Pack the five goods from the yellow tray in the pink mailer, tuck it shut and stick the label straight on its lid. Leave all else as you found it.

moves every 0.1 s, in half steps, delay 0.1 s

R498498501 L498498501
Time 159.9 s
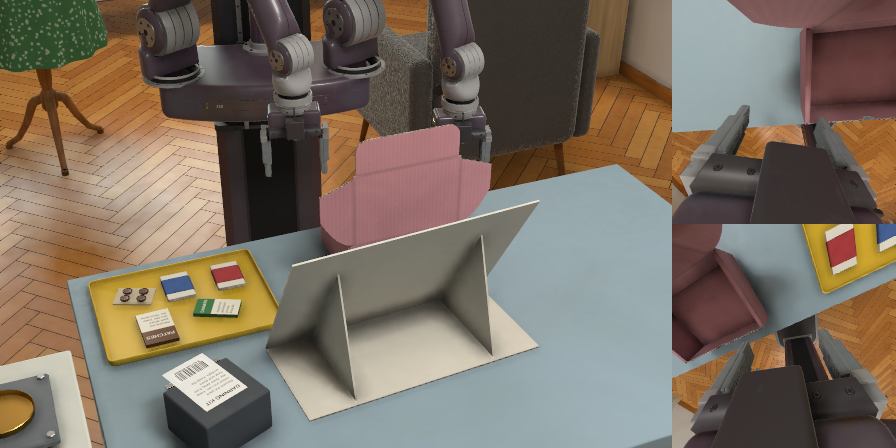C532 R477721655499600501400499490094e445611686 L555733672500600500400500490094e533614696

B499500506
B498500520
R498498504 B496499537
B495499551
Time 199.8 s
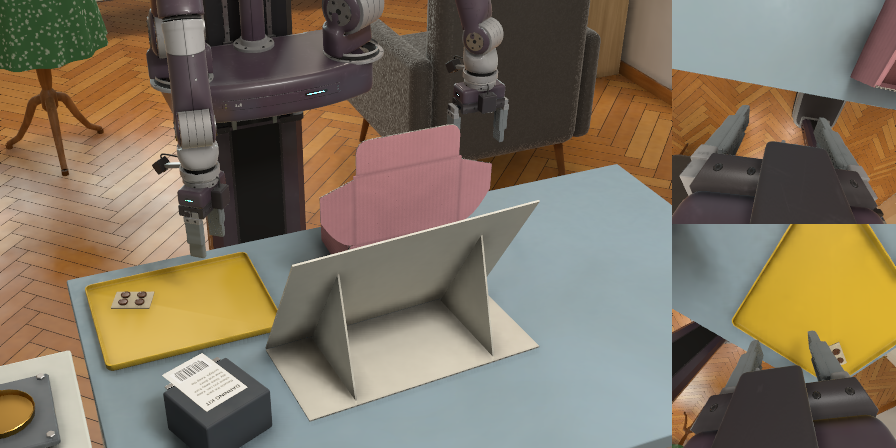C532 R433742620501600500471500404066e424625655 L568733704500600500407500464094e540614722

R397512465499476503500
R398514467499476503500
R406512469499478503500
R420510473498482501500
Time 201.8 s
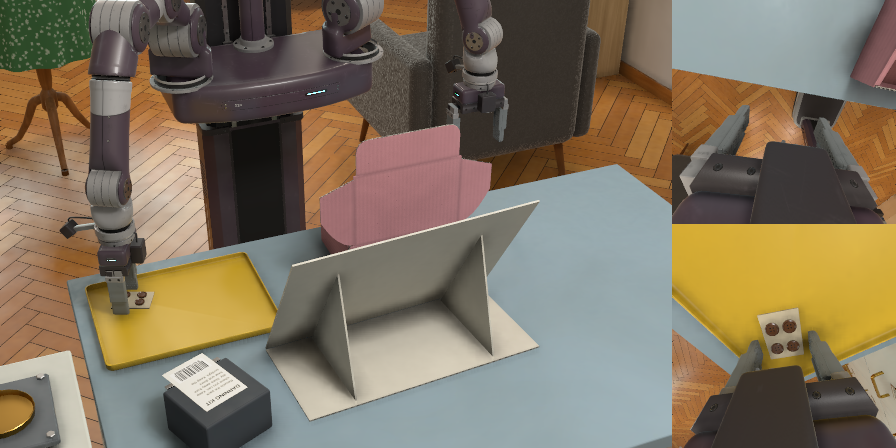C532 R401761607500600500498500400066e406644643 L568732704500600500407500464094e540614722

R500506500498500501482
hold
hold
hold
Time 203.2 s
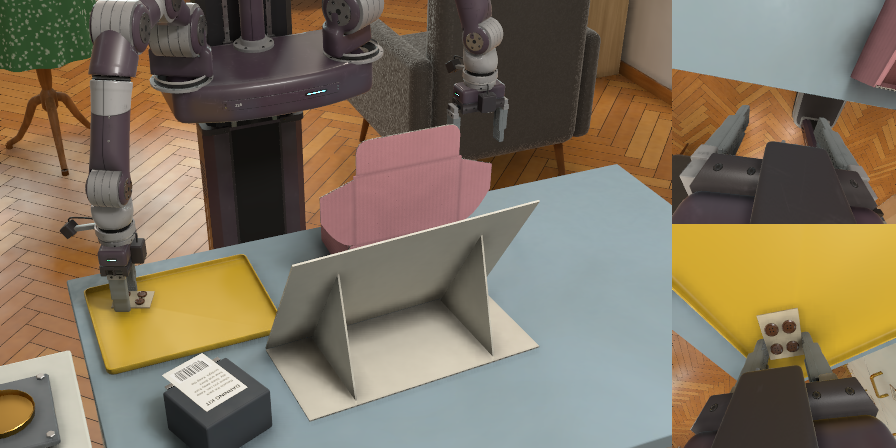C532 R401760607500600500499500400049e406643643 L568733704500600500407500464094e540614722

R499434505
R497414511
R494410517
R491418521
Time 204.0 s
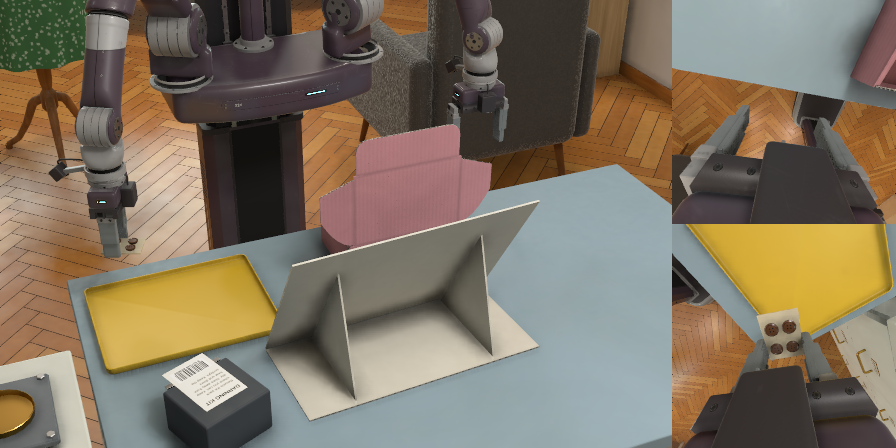C532 R399734612500600499499499400049e406623655 L568732704500600500407500464094e540614722

hold
B499501500
B495507500
B487518500
R504494507 B478529500
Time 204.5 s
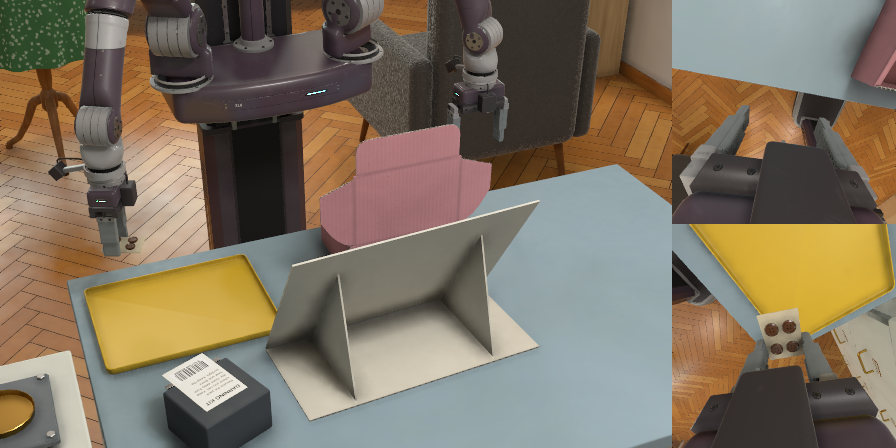C532 R400735613500600500499500400049e409623659 L569732705501600500407501464094e543614726

B471538500
B468543500
B468543500
B471538500
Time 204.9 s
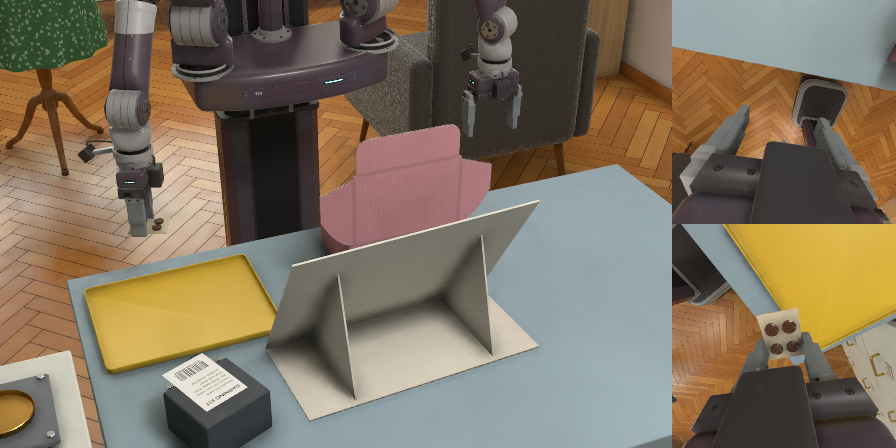C532 R412734633499600499499499400049e421623678 L581732725500600500407500464094e555614745

B478529500
B487518500
hold
hold
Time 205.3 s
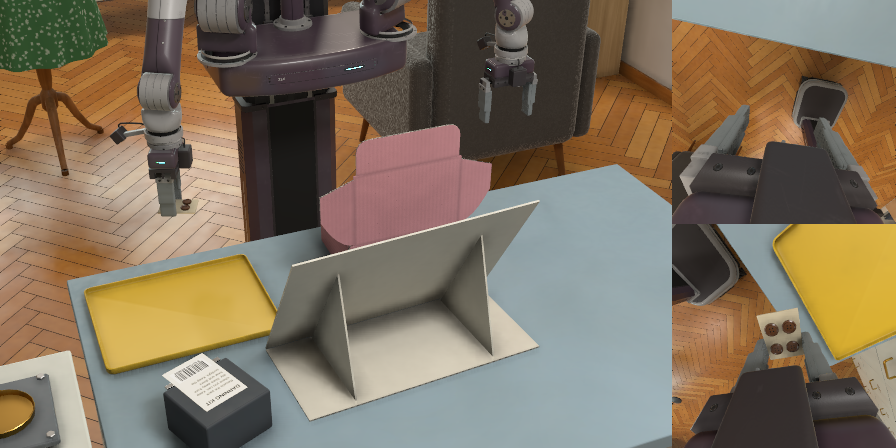C532 R420733645499600499499499400049e426623687 L589733737500600499407500464094e560614754

hold
hold
hold
R522496510500506500500
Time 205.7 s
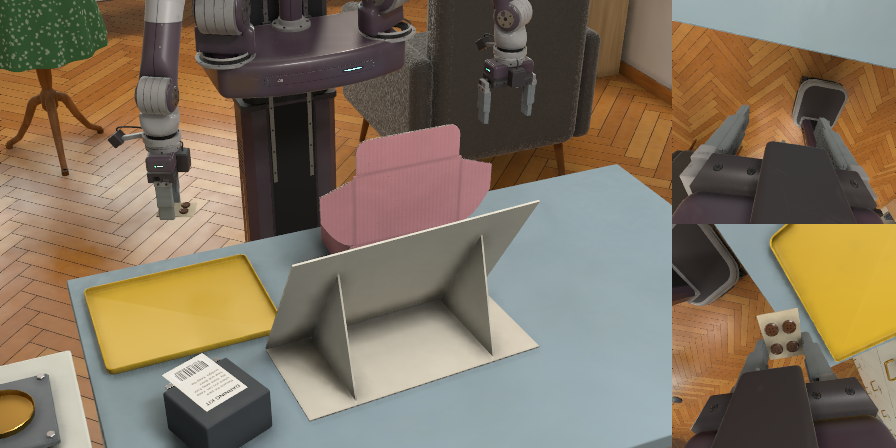C532 R419734643500600500499500400049e426623687 L588732735500600500407500464094e560614754

R544500512500514500500
R566502515500520500500
R585504520499524498500
R596502523499528498500
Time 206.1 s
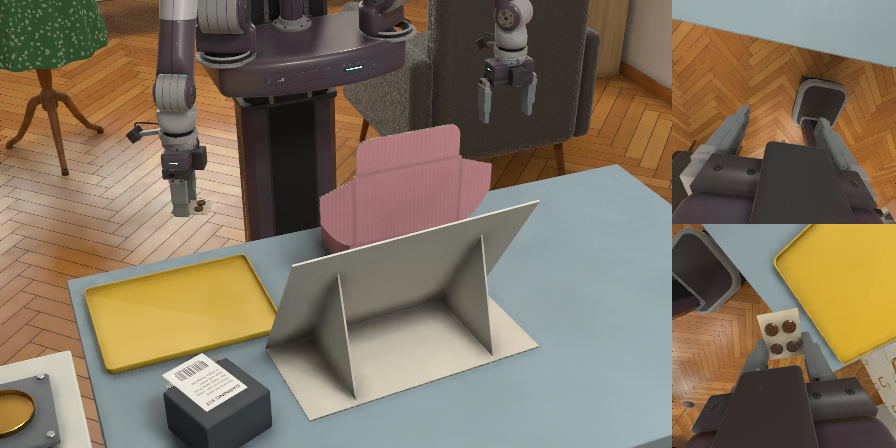C532 R430735646499600499487499401049e434621688 L588732735500600500407500464094e560614754

R603502526501530497500
R605504525501532497500
R604502521501532497500
R606502515500530496500
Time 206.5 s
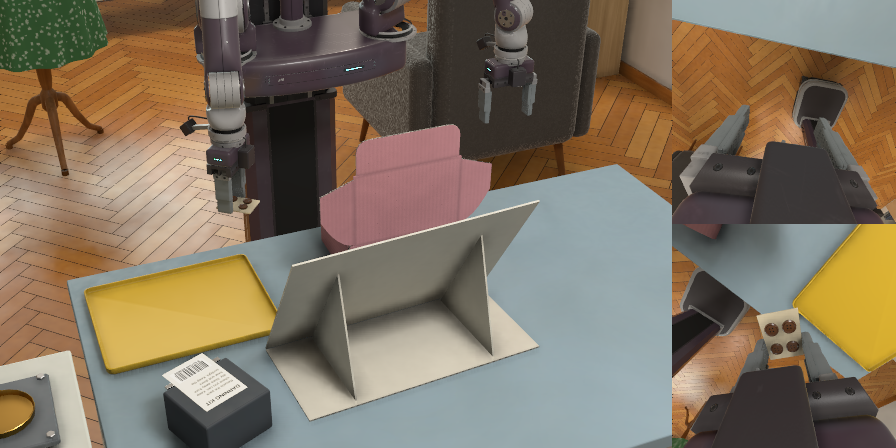C532 R452736651498600499464499407049e447621690 L588732735500600500407500464094e560614754

R607500510500532496500
R606498504501532497500
R607498501501532497500
R608500500501530497500
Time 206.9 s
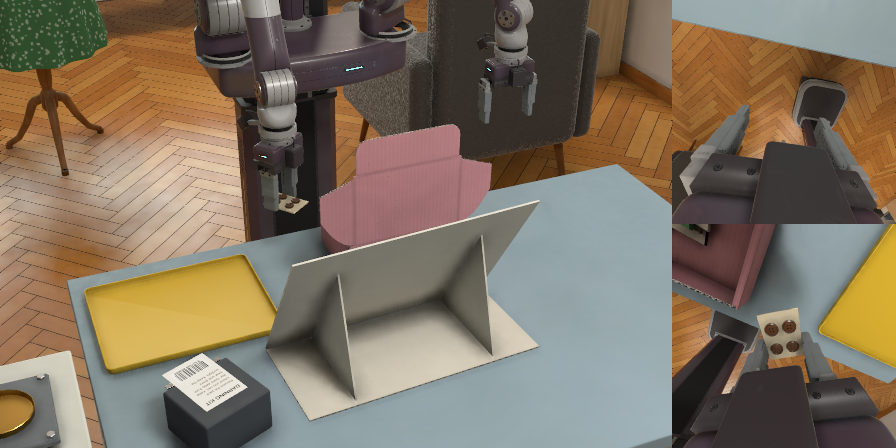C532 R475736652498600500443499418049e461624691 L588733735500600500407500464094e560614754

R606500499500530496500
R604498500500532496500
R606498499499532498500
R606500499499530498500
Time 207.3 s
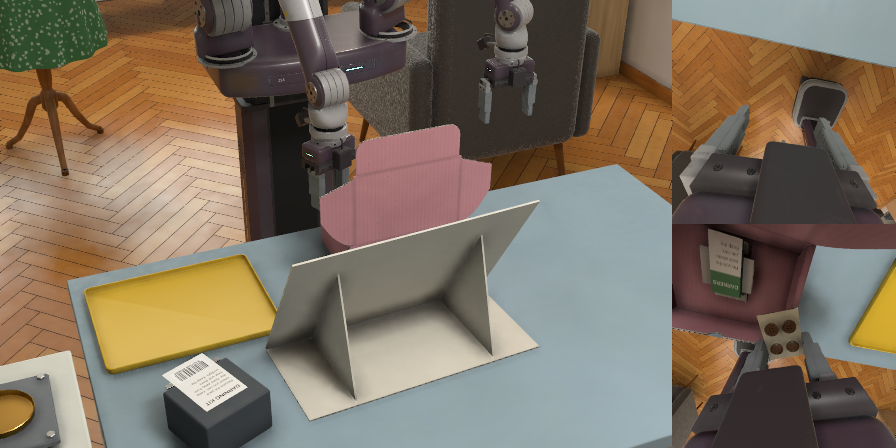C532 R498736652499600500425499434049e473630692 L588733735500600500407500464094e560614754

R603504498501532497500
R589524495500534496500
R568546491498532497500
R541554488499526498500
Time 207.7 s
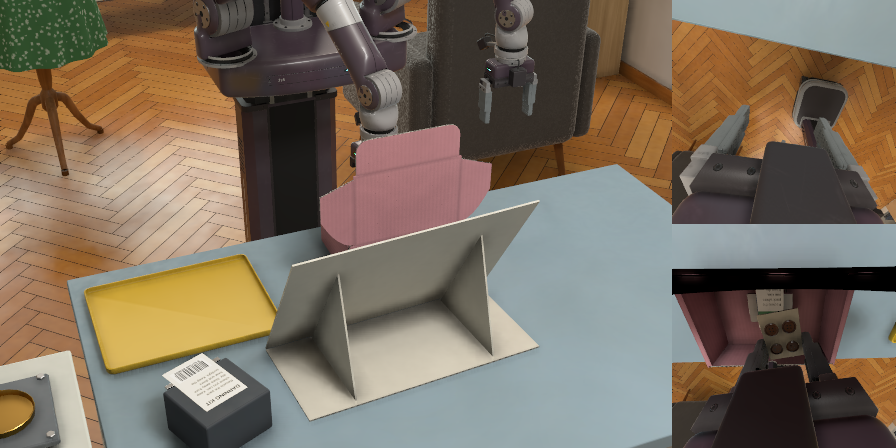C532 R519740651499600500411499454049e484642691 L588733736500600500407500464094e560614754

R517554486499518498500
R504546491
R498530497
R498514501499500498500
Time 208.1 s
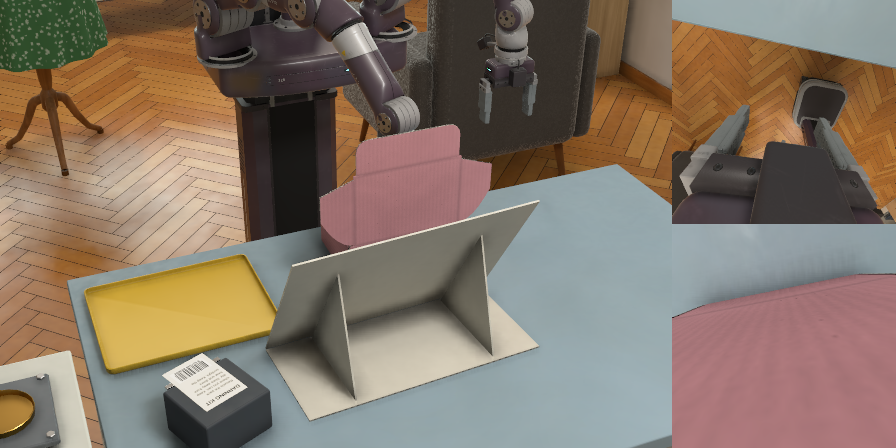C532 R524751649499600500407499464049e487651688 L588733735500600500407500464094e560614754

R498504501
hold
hold
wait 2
R496498500
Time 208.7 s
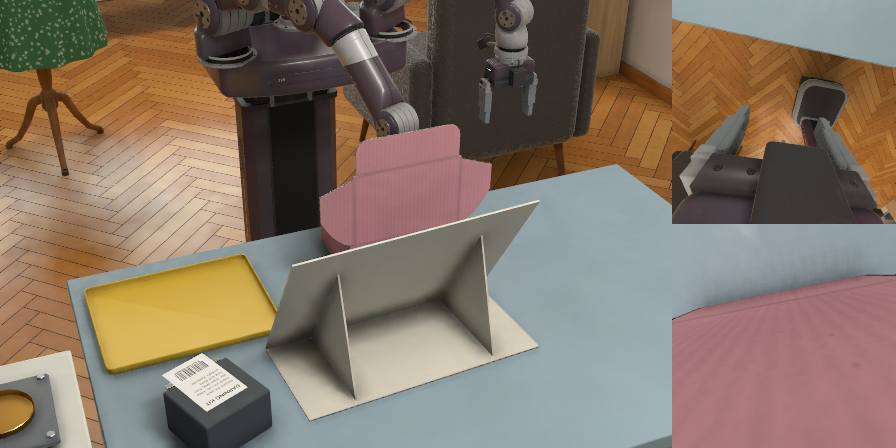C532 R524752649499600500407499464049e487652688 L588733735500600500407500464094e560614754

hold
hold
R497498502
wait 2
R498498501500500500512
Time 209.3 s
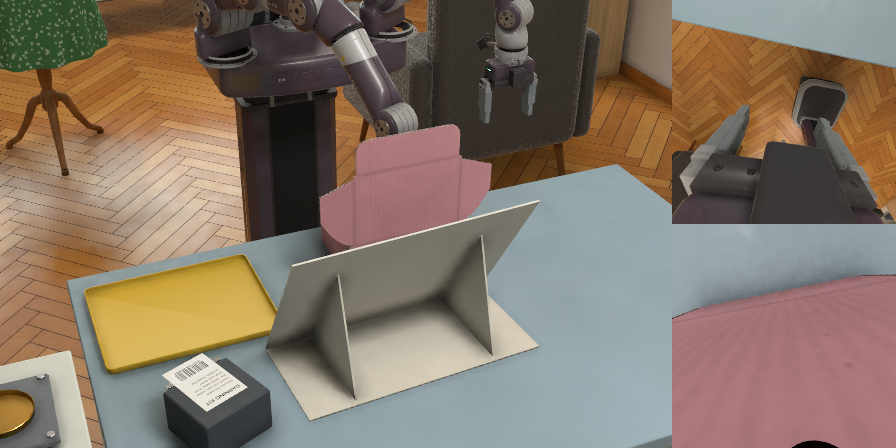C532 R523752649499600500407499464049e487651688 L588733735500600500407500464094e560614754

hold
hold
hold
R497486502 L498498497498502497460
R495464503 L497496488496508493460
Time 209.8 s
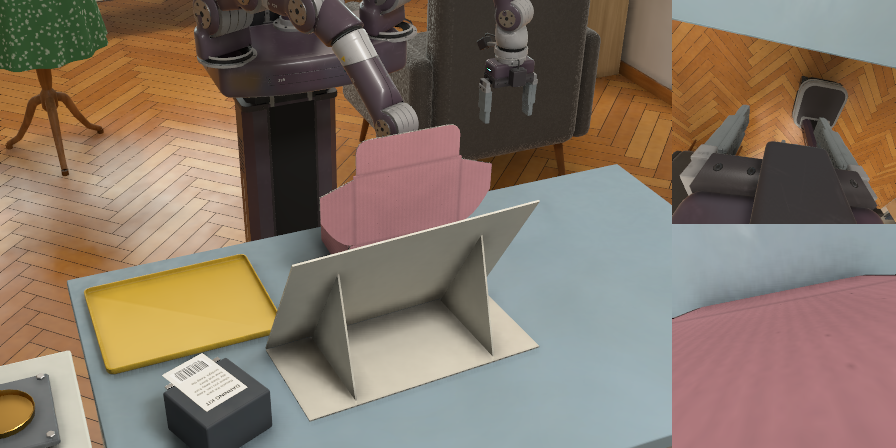C532 R523752649499600500407499464061e487651688 L588733735500600500407500464090e560614754

R496462505 L497494488498510492461
R498480504e499492503 L497496495e502494492
R498494501
R497478502500500500474 L499498494497504495500
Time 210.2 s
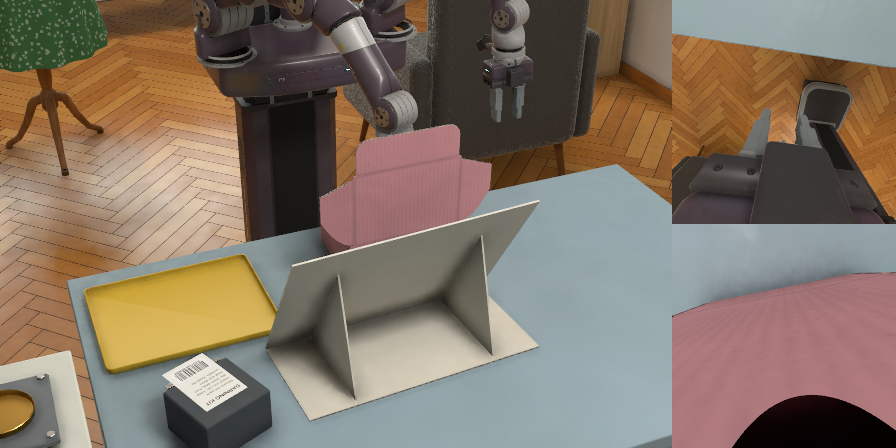C532 R523746649499600500407499464061e486647689 L588732733504600498405504469035e559613752

R492440507e498488504 L500496479494514485500e492494491
R486422508495496499500 L498492464489522481500
R482442506483486498500 L494490457484524479500
R483464503475480501500 L496488454479522480500
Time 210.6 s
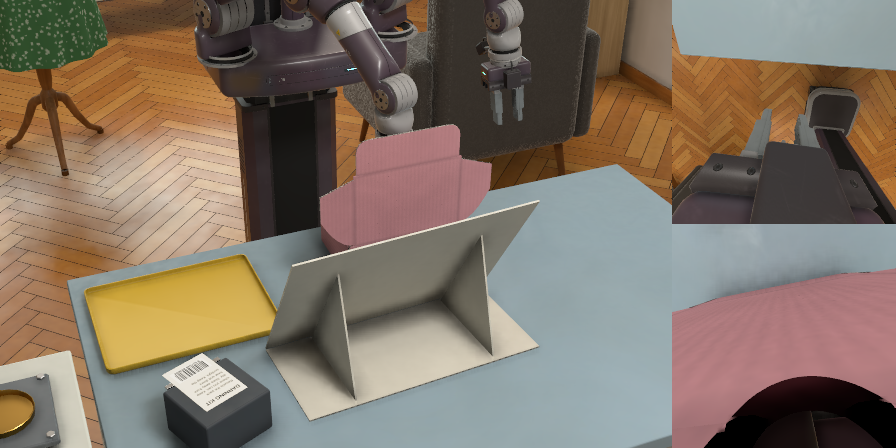C532 R522735650500600496408498461035e482637695 L589732727514599491403512480035e556611751

R479474500472478500500 L496490449475522484500
R476474498473476497500 L493490444472522488500
R475476496474476494500 L487490441469520495500
R470476496474476492500 L487486441466518497500
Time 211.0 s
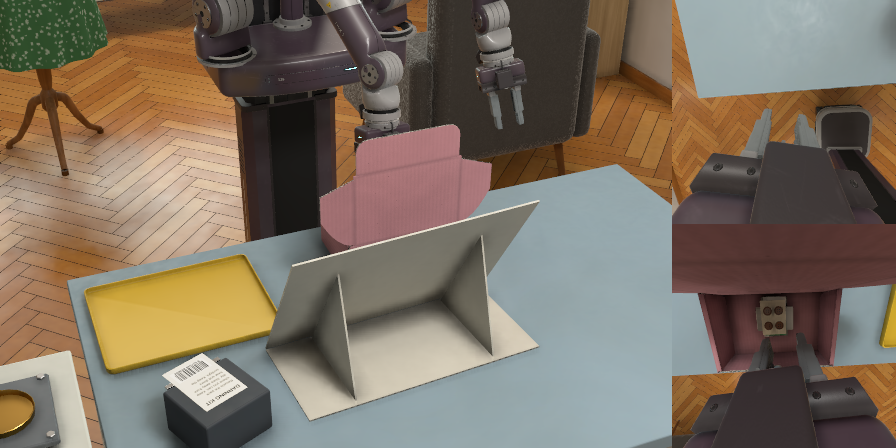C532 R517730649504597476416490447035e476628702 L588729716522593471402520492035e558610747

R463474496477474488500 L486486443466518501500
R459476493481474483500 L484484444468518505500
R456478488484476479500e462452487 L483484443468518509500e511508498
R452480481486478476500 L485484442468518512500
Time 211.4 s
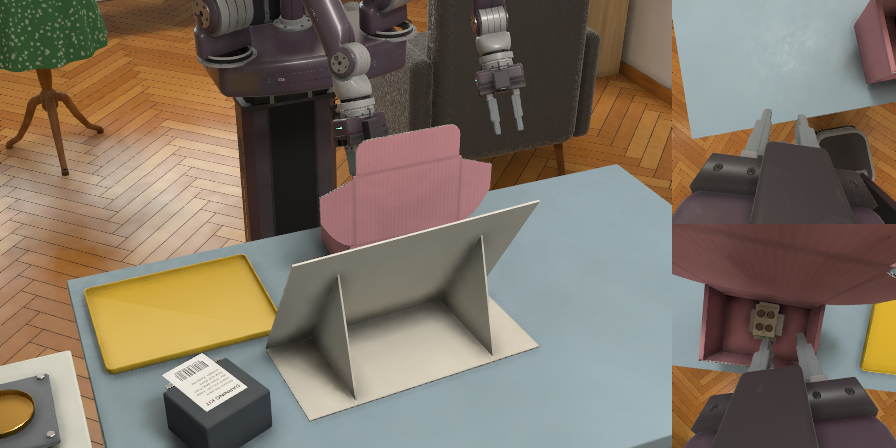C532 R509725648521590462426489433035e467619704 L585727703515584447402518501035e561612746

R450482481489480474500 L487486445470518515500
R448484477493482472500 L486486448472520516500
R447484475496482470500 L484486449475522517500
R448486474500482468500 L484486452478524517500
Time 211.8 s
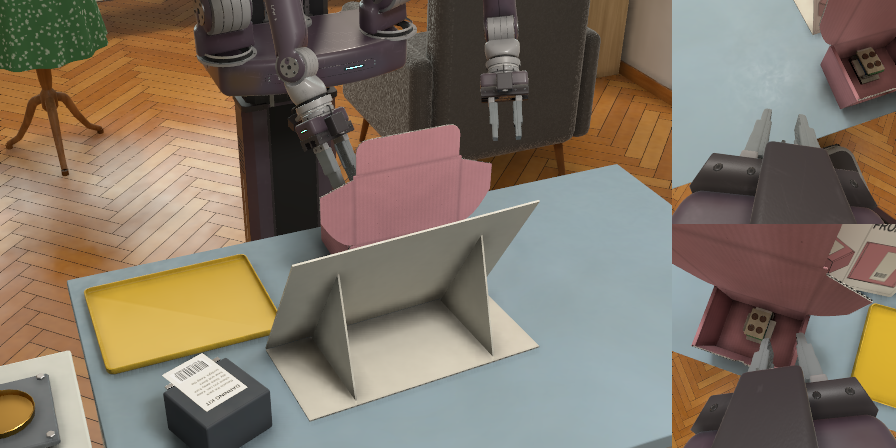C532 R499721643544581461436498423035e456614695 L582724690497571430401508513035e568617744

R449488472502480467500 L485486451478526517500
R453492467502478471500 L486486452479528516500
R458494467501476474500 L487488454483530514500
R463496468500472477500 L487490457487532514500
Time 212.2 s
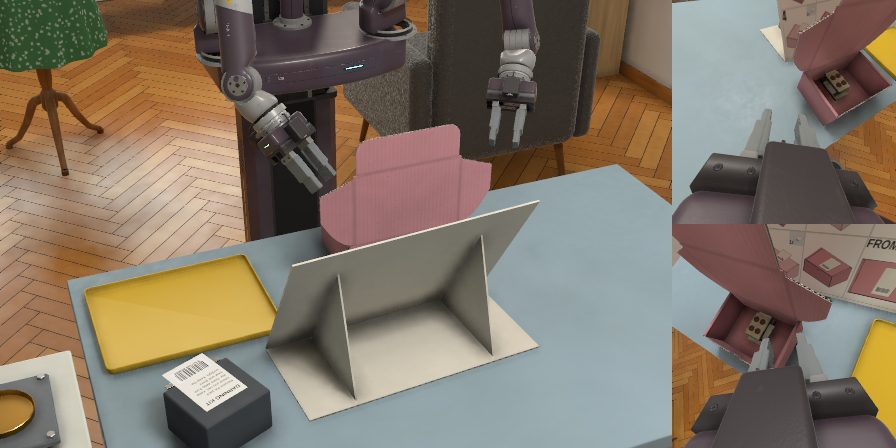C532 R489718636567568471450512414035e443620684 L578721679473559424405499532035e574624739

R469498470498468480500 L488492459490534510500
R474500471496468486500 L491494461492534507500
R480500473495466491500 L492494463494534506500
R485502474494464497500 L492494466497536502500
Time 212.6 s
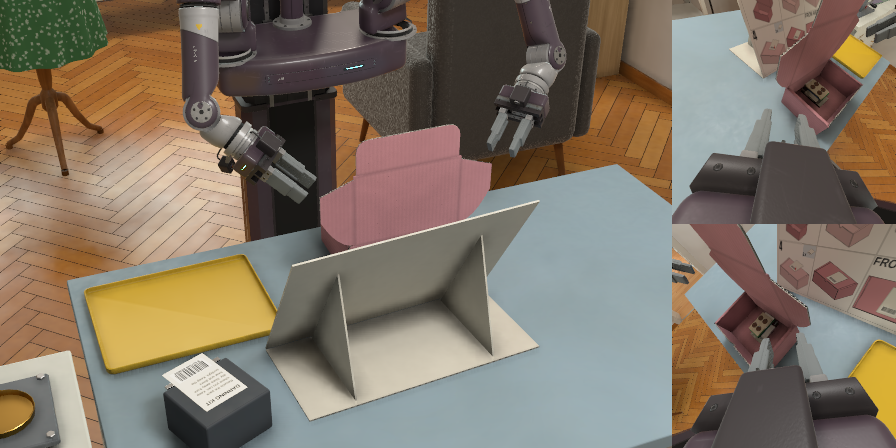C532 R483718629580558488474516405035e435630675 L576720670450551430417495556035e577633733

R489504476493466500500 L493496467499536498500
R491504477491466501500 L495500468500536496500
R494506478490466503500 L497502467502534492500
R497506479491466508500 L500502468505532488500
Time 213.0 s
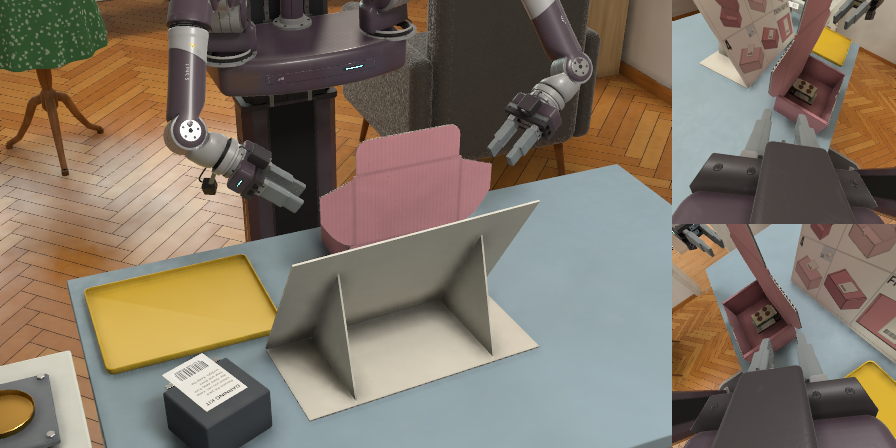C532 R481719623581558507502510401035e434641669 L575720662433553447436496577035e578642726

R500506479490468510500 L500504472505530485500
R503506482488470511500 L503506473505528481500
R504506484486474512500 L504506475504524479500
R503506485487478510500 L503506477505520481500
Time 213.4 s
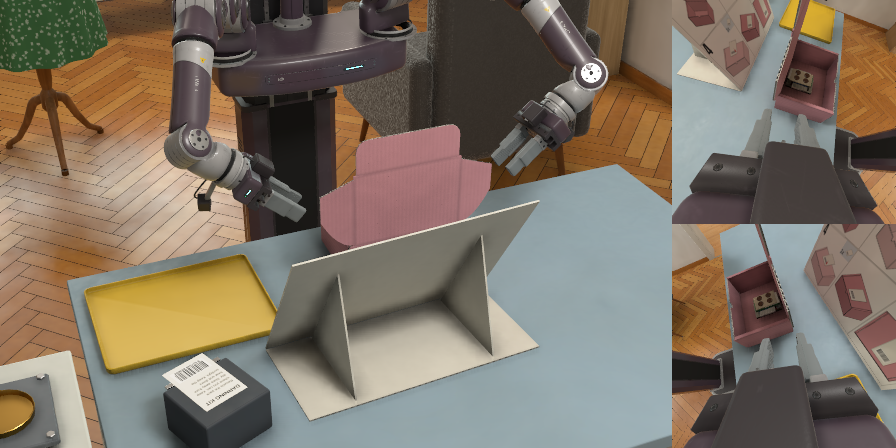C532 R481721618572566521525504403035e437650666 L575721656431563466455498589035e576651719

R503504489491482508500 L503504485504516486500
R501502495494490506500 L500502493502508492500
L499500498
L498498501499500498500
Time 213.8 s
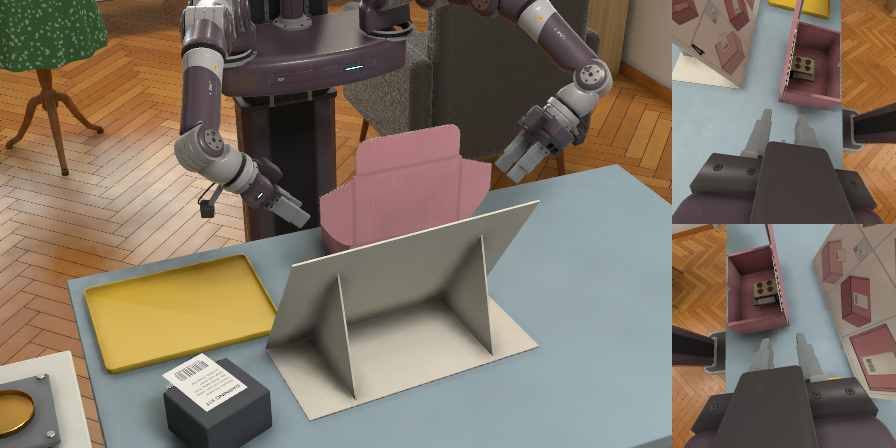C532 R482722616566571525536500407035e439655665 L576723652434571475464499593035e574655717

hold
L499498503500500500500
R501498502
hold
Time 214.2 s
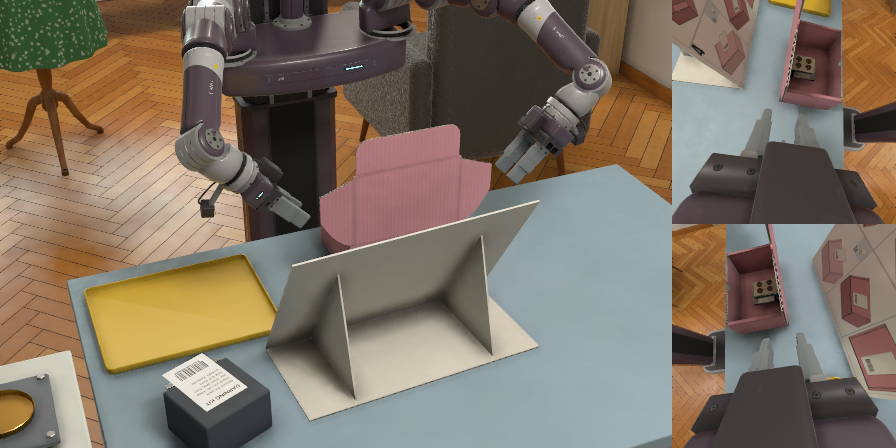C532 R482722616566571525536500407035e439655665 L576723652434571475464500593035e574656717

hold
hold
R500498504 L496496505
hold
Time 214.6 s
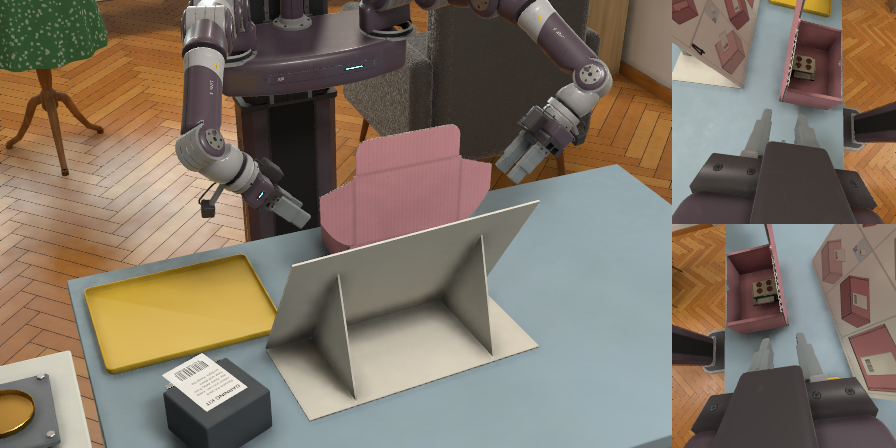C532 R482722616566571525536500407035e439654665 L576723652434571475464500593035e574655717

hold
hold
R515506503 L483502491498502501500
R533514504 L468508481
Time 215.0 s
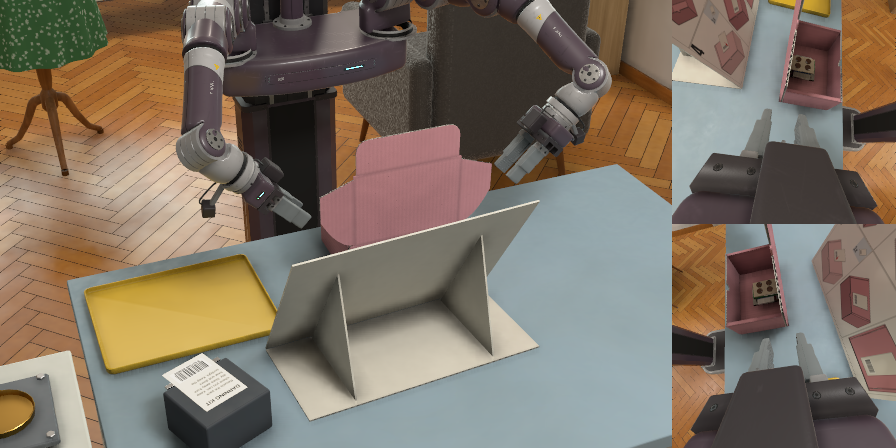C532 R483723616566571525536500407035e440655665 L575723651434570475464500593035e573656716

R540516509 L461514481
R538514513499500498493 L459516485500500500493
R534514515 L462514490
R528512516500500500493 L467512491499500498493
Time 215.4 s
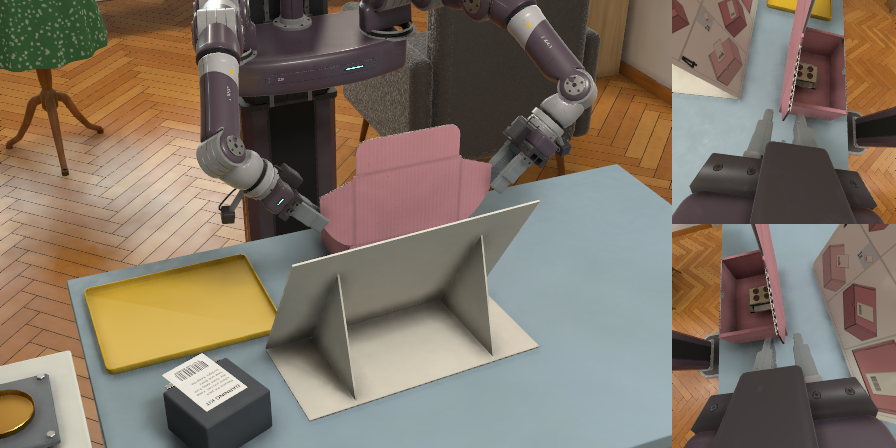C532 R492727618566571525536500407028e445656665 L566727647433570475465500594028e569656713

R515504510 L481506495499500498493
R505500504500500500495 L493500500500500500493
L499498503500500500495
R499498503500500500494 L500498504500500500493
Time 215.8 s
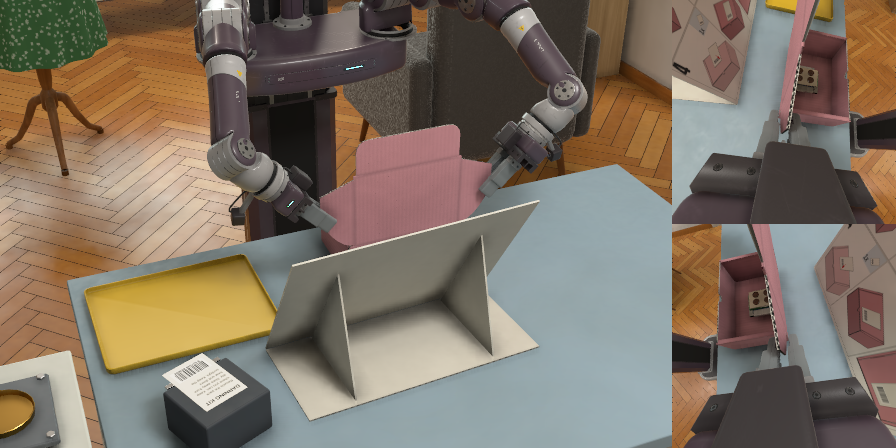C532 R494728619566571525536500407016e446656665 L564728646434571475465500594016e568656712

hold
R499498503500500500497 L498498504500500500497
hold
R499498503499500498497 L498498501500500500497
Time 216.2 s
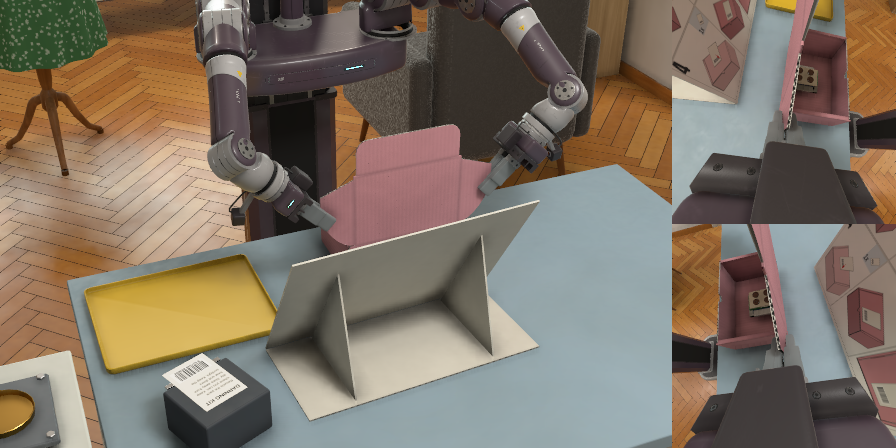C532 R494728619566571526536500407007e446656665 L564728646434571475465500594007e568655712

hold
R499498503500500500500
L498498504
hold
hold
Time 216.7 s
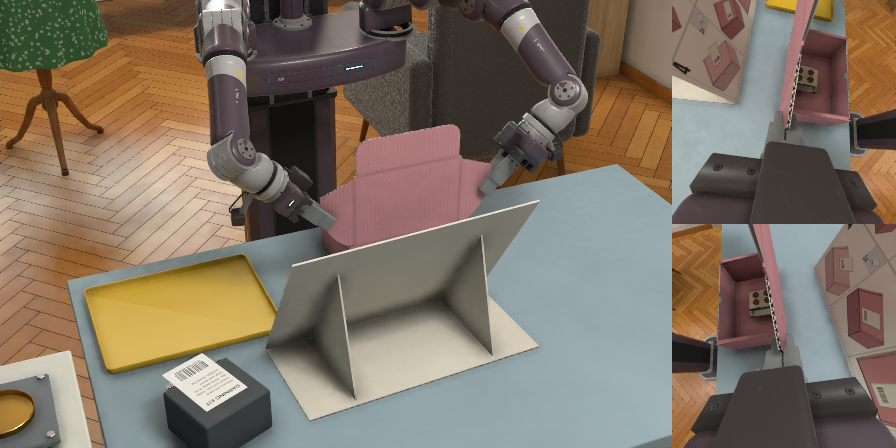C532 R494728619566570525536500407006e446656665 L564728646434571475465500594007e568656712

R499498505500506500500 L496498505500494500500
R498498508500514500500 L495498507500486500500
R498498513500522500500 L493498511500478500500
R499496514500528500500 L491498512500472500500
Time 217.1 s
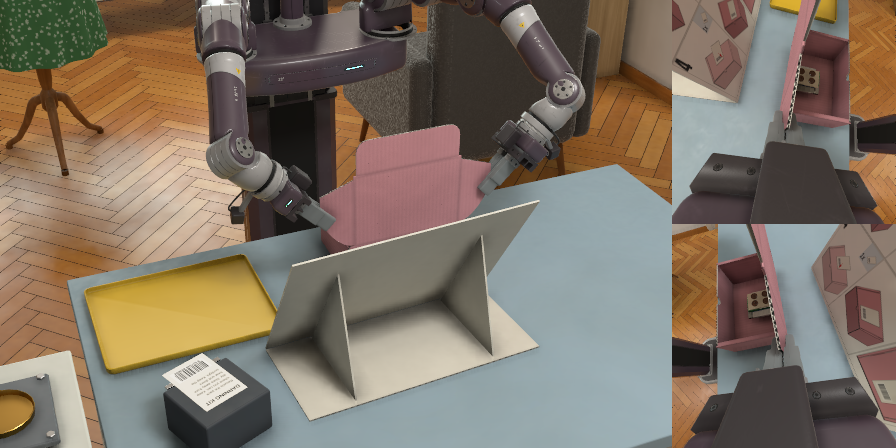C532 R494728619568570521529500404006e445650667 L564728647436570470458500591007e568649714

R500496516500532500500 L491498512500468500500
R501496518497536499500 L489498513499466498500
R502498520497536499500 L487498514499464498500
R505498520497536499500 L486498515499464498500
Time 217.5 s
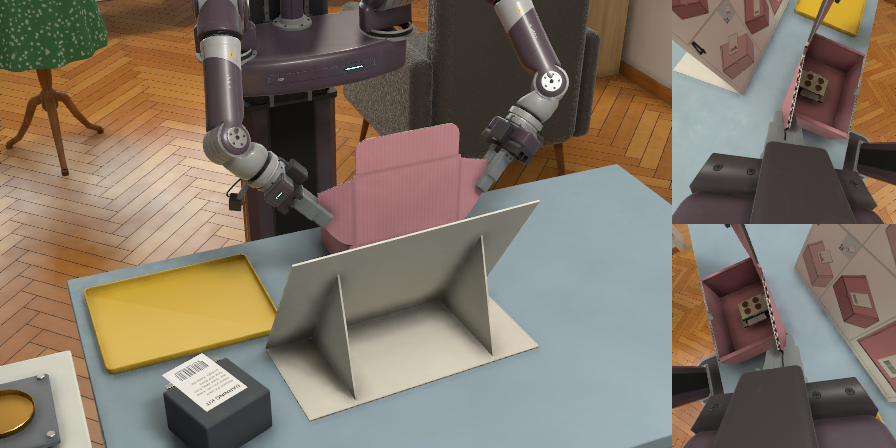C532 R493728622571570502504499400006e444638671 L562727649445570454437501577007e565638718

R507498519499536498500 L485498513497464499500
R507498519499534498500 L484500512497464499500
R506498518497534499500 L483500510499464498500
R507498517497536499500 L483500510500464500500
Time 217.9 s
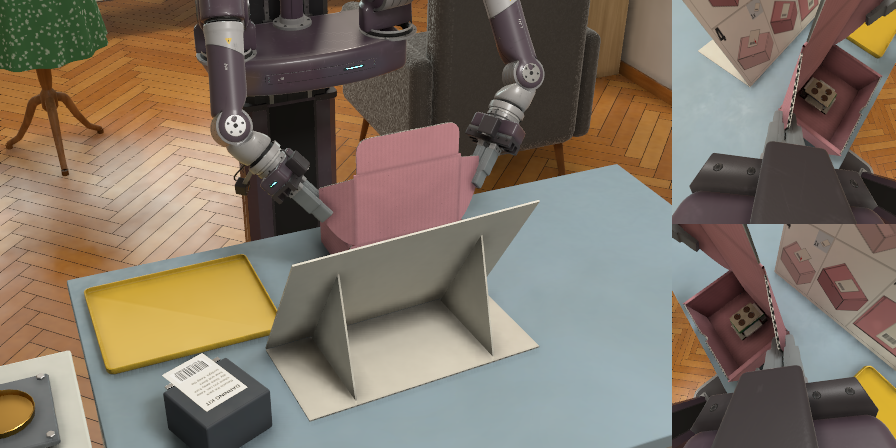C532 R493728626570569482477498403006e446631677 L560728652461569440418502557007e560630721

R508498518497538499500 L481500511498464501500
R508498518496536498500 L483500510496464500500
R509498516498536497500 L483500510496466500500
R511498515498536497500 L483500507497466499500
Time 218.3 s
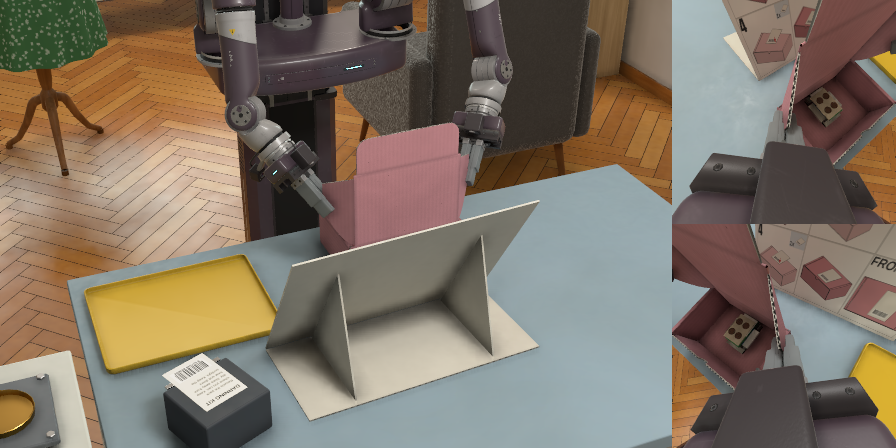C532 R494728630563568462450497413006e451627683 L557728654479568430405503531007e553627723

R511500515495536496500 L482502506496464500500
R511500515495536496500 L482502506494464501500
R510500513495536496500 L481502504493464500500
R512500514493536495500 L481502504493464500500
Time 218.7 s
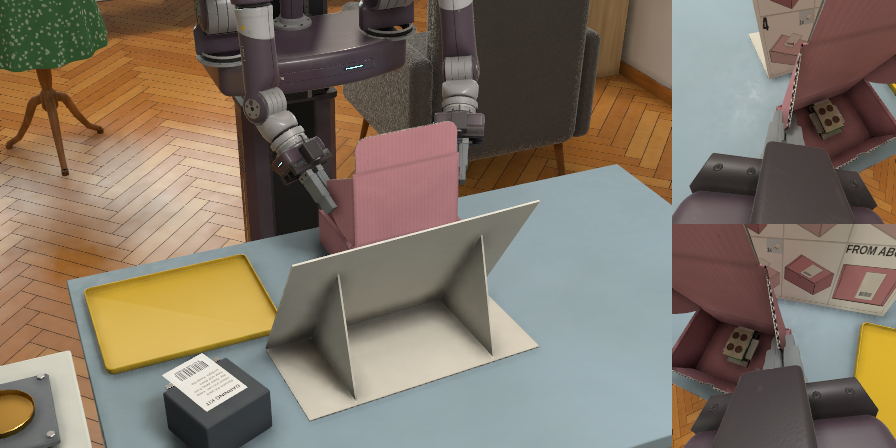C532 R496729633551565445428497430006e458626688 L553728655499565424400503504007e544626722

R512500514493536495500 L483504503493464500500
R511500512493536492500 L483504503491464501500
R513502511491534492500 L483506503488466500500
R511504512488532491500 L483508503486468499500
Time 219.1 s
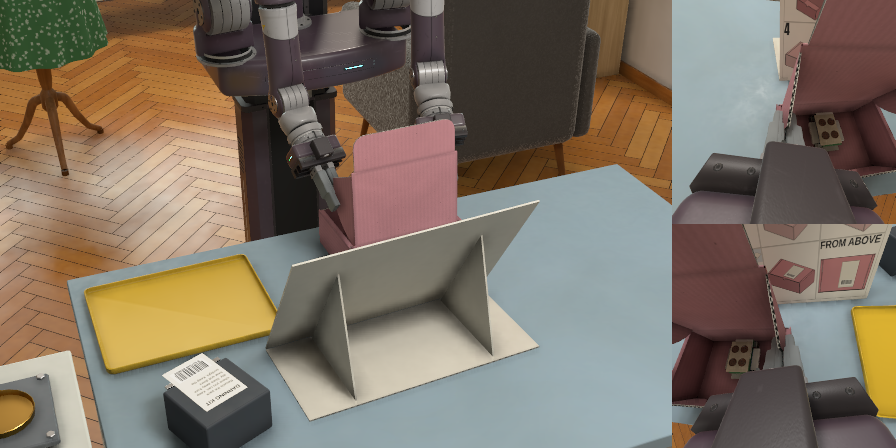C532 R498729635537560430412499452006e468629693 L550729656519560422403502477007e533629720

R508508514481524488500 L485512506479476496500
R504512514474514487500e544554496 L489516509473488493500
R499516514468504488500 L494520510471498489500
R496516514465498488500 L497522511469502486500
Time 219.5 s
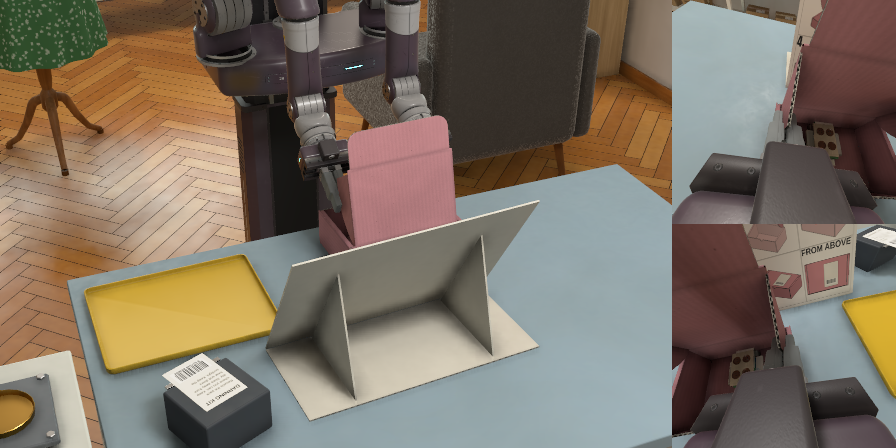C532 R499732638530546417406500466006e477640693 L547731657533545417407500463007e527639715

R497516511466496489500 L497522511470504487500
R498514508472496491500 L498518508473504490500
R498510508477496492500 L499514505481502490500
R498506508484498496500 L498510504486502492500
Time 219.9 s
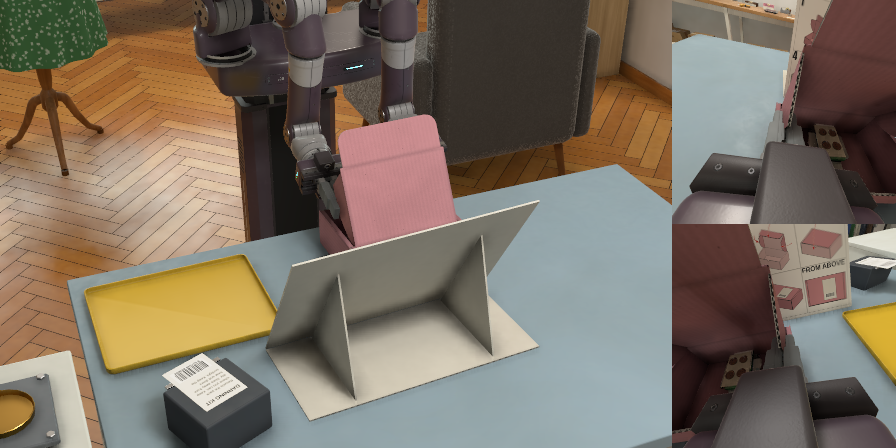C532 R498736640535525410407499464006e479655691 L547736659534524409406501465007e526654712

hold
L499502503
hold
hold
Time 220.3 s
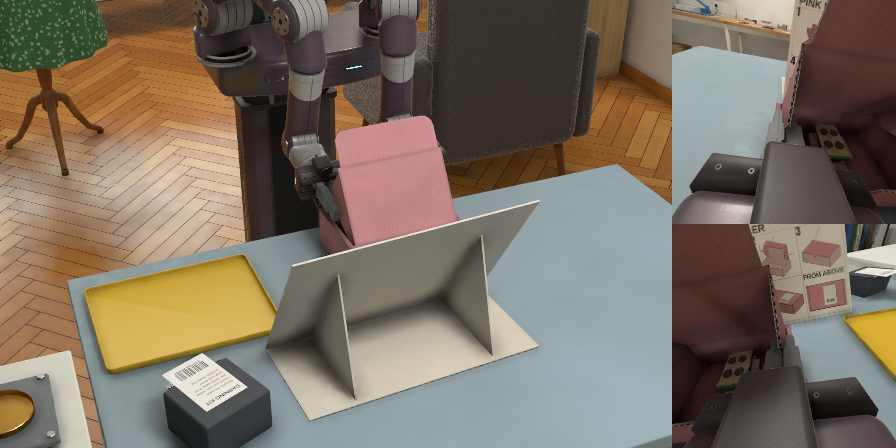C532 R498737640536519409407498463006e479657691 L547736660534519408406502466007e526657712

L498500501500500500512
hold
hold
hold
L495494512
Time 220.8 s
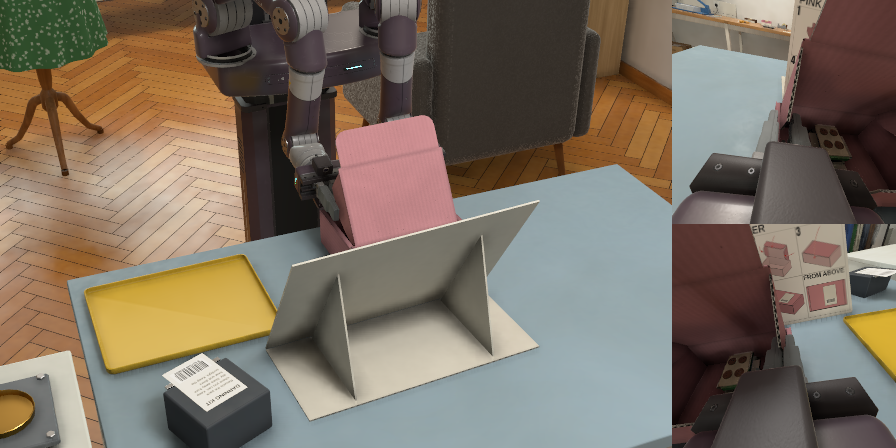C532 R498737640536519409407498463006e479657691 L546737660534519408406502466019e526657712

L488488532
L480480553500502500528
L474472571501502497500
L473462562506506490500
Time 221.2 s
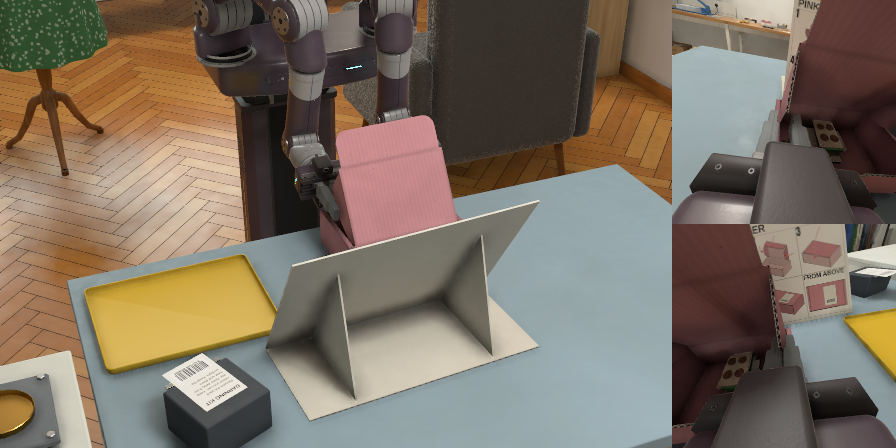C532 R498737640536519409407498463006e479657691 L543734668533520408406502466038e522654714

L477452536514512480500
L483444514518514476500
L483440507519516473500
L483440507519518473500
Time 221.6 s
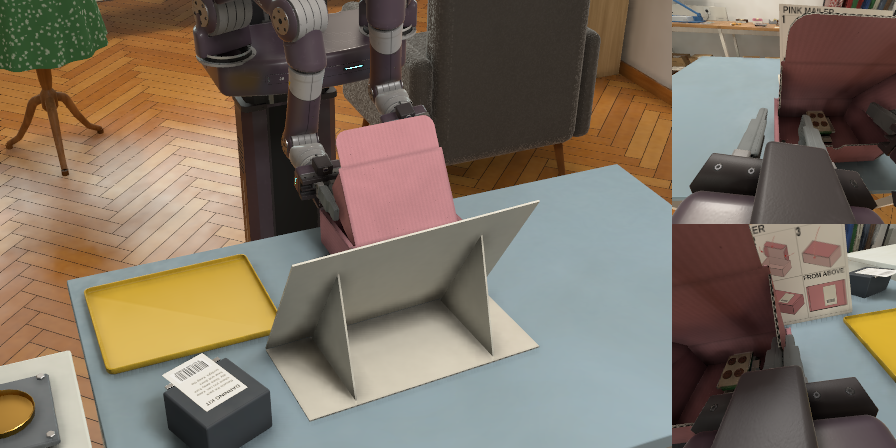C532 R498737640536519409407498463006e479657691 L539723675529526408405519476047e521638720

L483442507520516475500
L483440507521516472500
L483440507521518472500
L483440507520518475500
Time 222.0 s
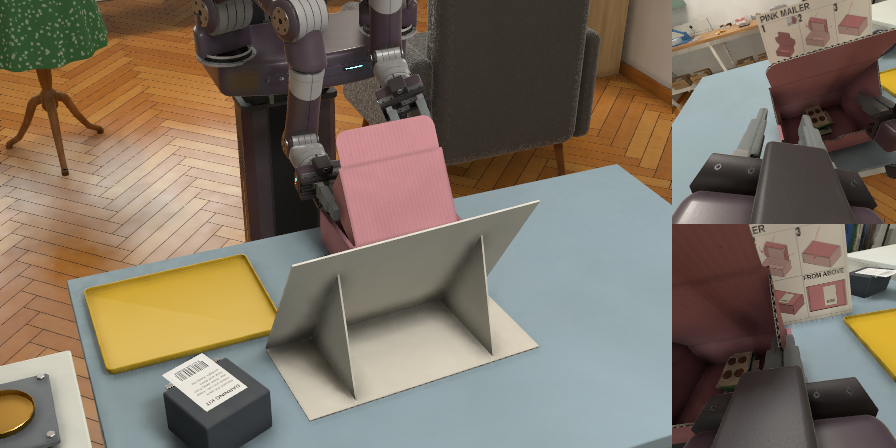C532 R498737640536519409407498463006e479657691 L535711677523535409409541493047e521620730

L483440507522516474500
L486444504522516474500
L488448495522518474500e504440579
L492454486520518475500e507456568
